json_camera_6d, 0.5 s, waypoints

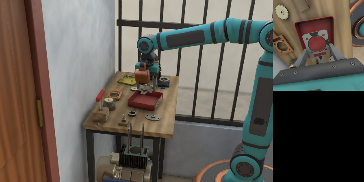R 49 -18 1511, -2 91 42, 95 15 -26, 71. Base. Camera 712, 3 -91 -42
{"arm": {"position": [0.049, -0.018, 1.511], "rotation": [0.301, -0.392, 0.869, 0.953, 0.146, -0.265], "gripper": 0.071}, "base": [0.000, 0.000, 0.000]}

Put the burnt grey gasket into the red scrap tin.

{"arm": {"position": [0.050, -0.011, 1.532], "rotation": [0.367, -0.382, 0.848, 0.930, 0.181, -0.321], "gripper": 0.061}, "base": [0.000, 0.000, 0.000]}
